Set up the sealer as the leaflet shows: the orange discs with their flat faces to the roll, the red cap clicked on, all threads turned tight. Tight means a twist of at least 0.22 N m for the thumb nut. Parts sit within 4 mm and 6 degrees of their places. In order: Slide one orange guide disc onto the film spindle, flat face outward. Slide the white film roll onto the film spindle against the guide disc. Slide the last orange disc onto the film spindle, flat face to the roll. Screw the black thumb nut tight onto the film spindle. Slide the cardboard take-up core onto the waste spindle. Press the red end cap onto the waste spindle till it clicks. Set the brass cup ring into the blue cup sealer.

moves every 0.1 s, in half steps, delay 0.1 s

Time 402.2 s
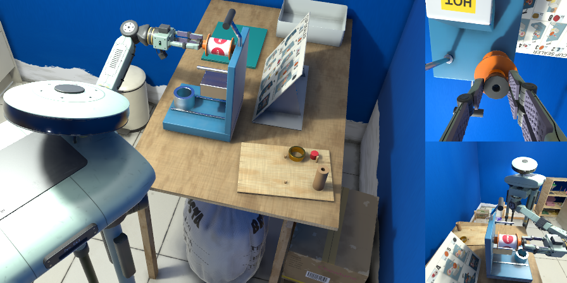C546 R489727589597500476524500597036e409762523

R505498497610500471500
R505498497612500471500
R505498497610500473500
R505498497610500473500
R505498497612502471500
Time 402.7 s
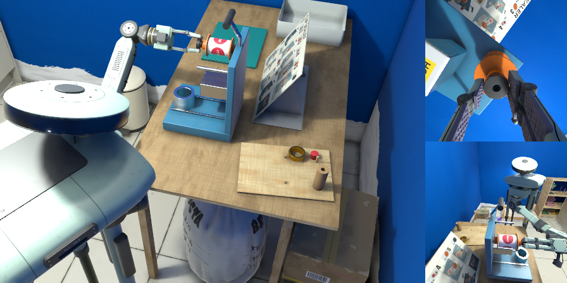C546 R489727589597500476512414550036e413767524

R505500497610502473500
R505500497612502471500
R505500497612500471500
R505500497612500473500
R505500497610500473500
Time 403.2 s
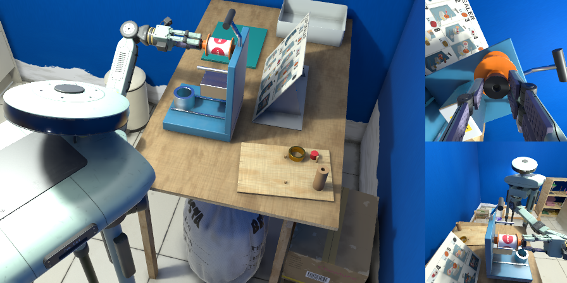C546 R489727589597500476488413452036e417770525

R505500497612500473500
R505500497609500474500
R505500497614500474500
R505500497610500473500
R505502497612500473500
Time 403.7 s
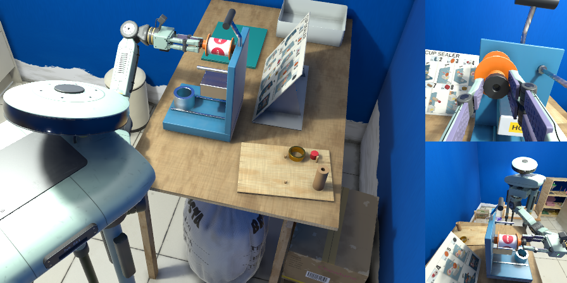C546 R489727589597500476476499403036e421772526

R505502497612500473500
R505502497610500473500
R505502497610500473500
R505502497612500473500
R504502499603500475510
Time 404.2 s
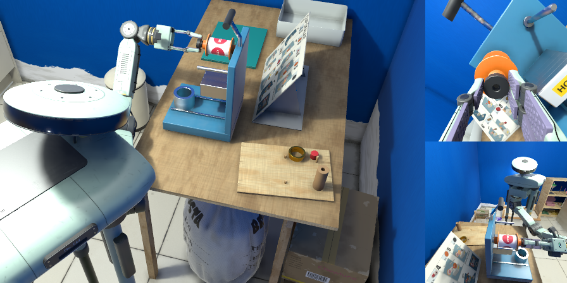C546 R489727589597500476488586451036e425773526

R504502499566500484507
R504502499523500495500
R500500500504500499500
R498500499493500502500
R500500500452500512500
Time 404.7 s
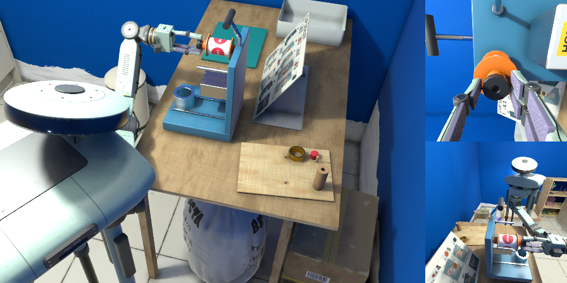C546 R490727589597500476500600498043e426774526

R500500500408500523500
R500500500388500529500
R500500500381500531500
R500498500383500529500
R500500500383500529500e490494499
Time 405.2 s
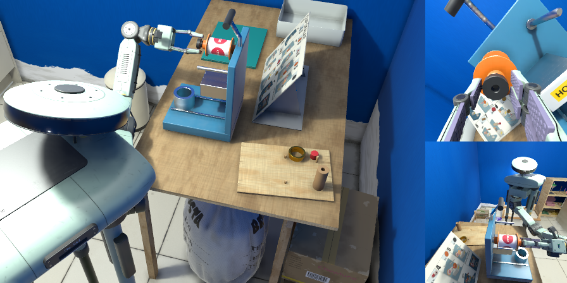C546 R490727588597500476482568428043e423773526

R497500501381500529500
R497500501381500529500
R500500500385500530500
R501500498385500530500
R500500500383500529500
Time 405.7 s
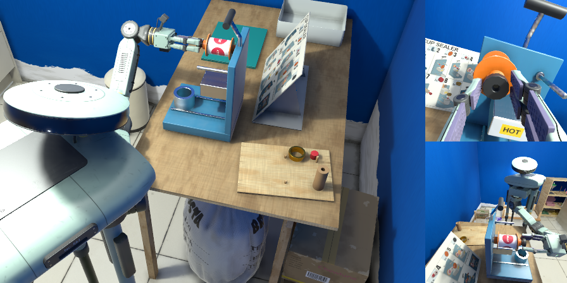C546 R490727589597500475477463410043e420771525

R500500500381500529500
R500500500385500530500
R500500500385500530500
R500500500383500529500
R500500500383500529500
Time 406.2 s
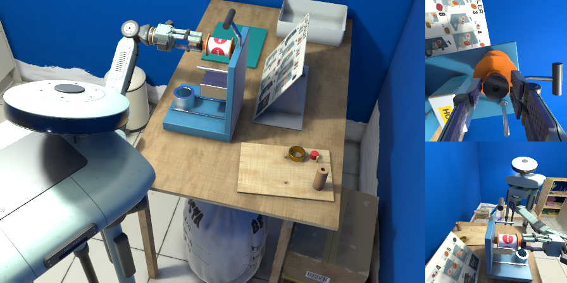C546 R490727588597500475498400493043e416768525

R500500500383500529500
R498500499383500529500e486490498
R500500500381500531500
R500500500383500531500
R500500500383500531500
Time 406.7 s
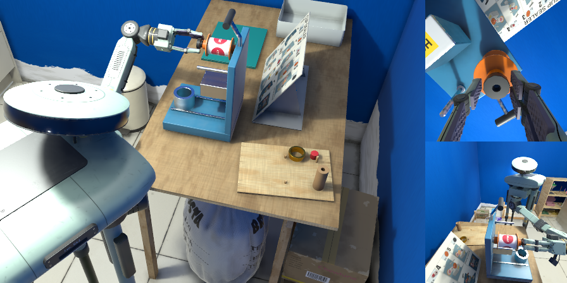C546 R490727588597500476521450584043e411765524

R500500500383500529500
R500500500384500527500
R498500499390500527486
R500500500431500518500
hold
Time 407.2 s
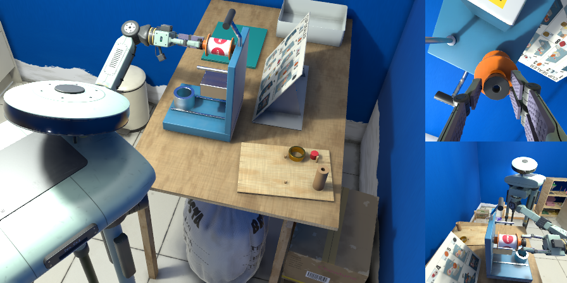C546 R490727588597500476521555581041e407760522

R500500500496500501500
hold
R500500500500500500493
R500500500509500499500
R500500500550500489500
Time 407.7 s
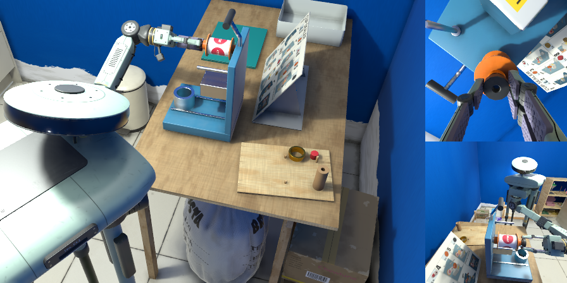C546 R490727588597500476519564574035e406759522

R500500500592500477500
R500500500612500471500
R500500500617500471500
R500500500617500469500
R500500500617500471500
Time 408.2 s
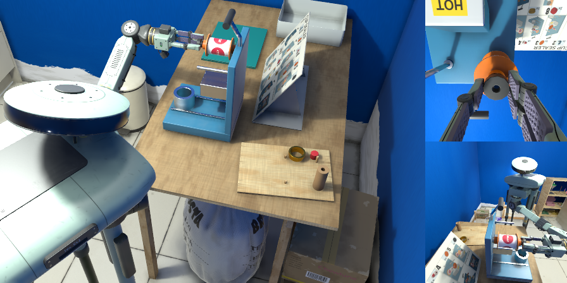C546 R490727589597500476524500597035e410763523

R500500500617500471500
R500500500615500470500
R500500500619502469500
R501500498617502471500
R501500498617500471500
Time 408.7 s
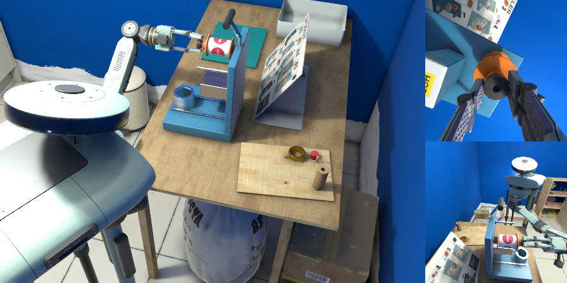C546 R490727589597500476508406532035e414767524

R501500498619500469500
R501500498617502471500
R501500498619502471500
R501500498617500471500
R501500498617500471500
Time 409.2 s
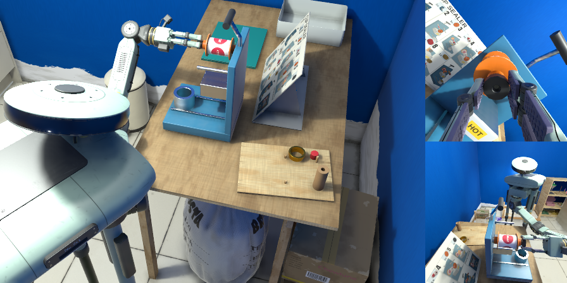C546 R490727589597500476483430431035e419771525

R501500498619500471500
R501500498614500472500
R501500498616500473500
R501502498619500471500
R501502498617500471500
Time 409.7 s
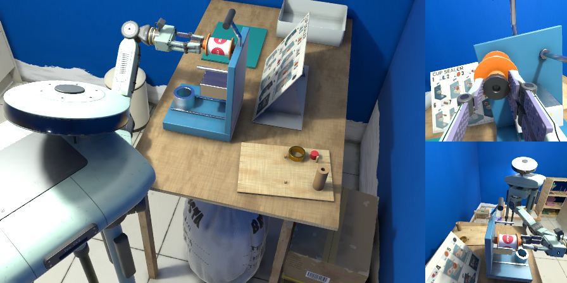C546 R490727589597500476477522405035e423773526

R500502500614500472500
R500502500614500472500
R500502500608500472500
R500502500569500482500
R500502500525500495500
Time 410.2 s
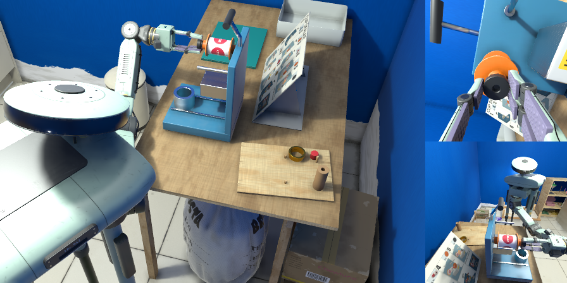C546 R490727588597500476497599487035e426774526

hold
hold
R500502500500500500510
R500502500500500500507
hold
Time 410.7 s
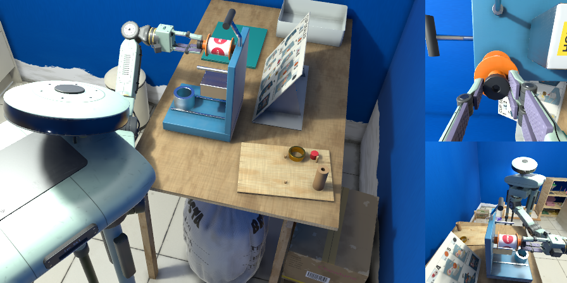C546 R490727588597499476500600498038e427774526

hold
R500498500492500504500
R500498500454500512500
R500500500411500522500
R500500500393500526500
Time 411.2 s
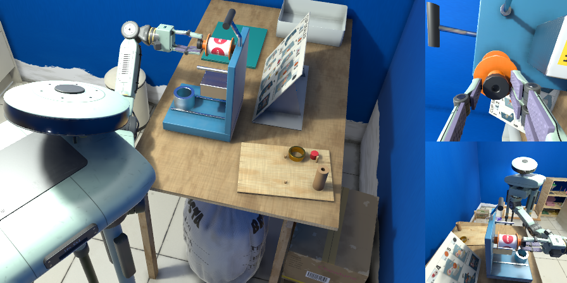C546 R490727588597500476494597475043e426774526

R500500500388500529500
R498498499390500527500e494496500
R500500500390500527500
R502500501390500527500
R500500500388500529500
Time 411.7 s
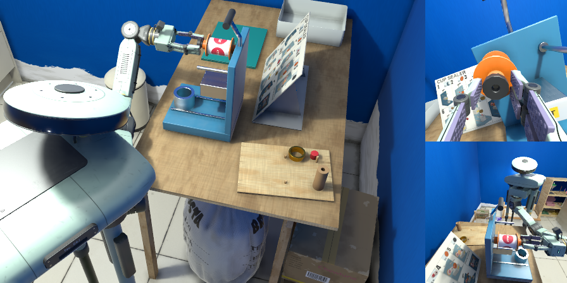C546 R490727588597500476476525406043e423773526

R498500499388500529500
R500500500390500527500
R500500500388500527500
R500500500390500527500
R500500500390500527500
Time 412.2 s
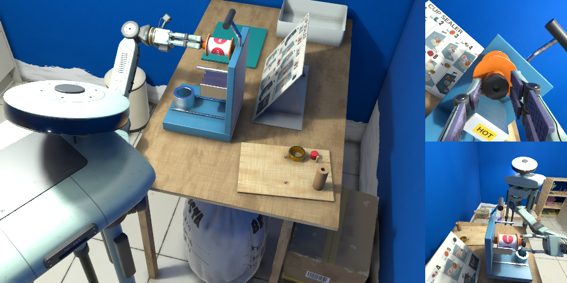C546 R490727588597500476483426435043e419771525

R500500500390500527500
R498500499388500529500
R500500500388500529500
R500500500388500529500
R500500500390500529500
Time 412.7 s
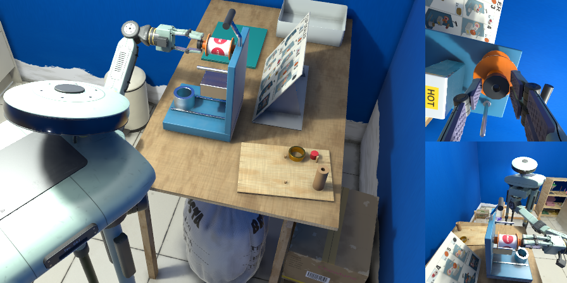C546 R490727588597500476507405530043e415768524

R500500500388500529500
R499500502388500527500
R500500500386500528500
R498500499388500529500
R500500500390500529500
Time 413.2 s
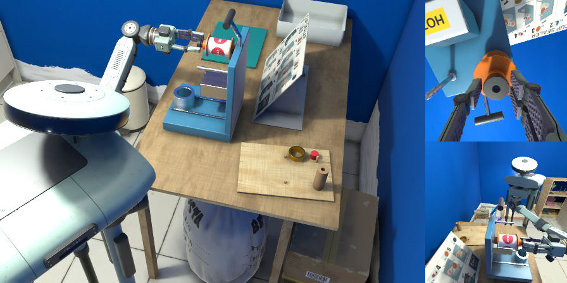C546 R490727588597500476524482595043e410764523

R500500500396500527486
R500500500436500515500
R500500500475500505500
hold
hold
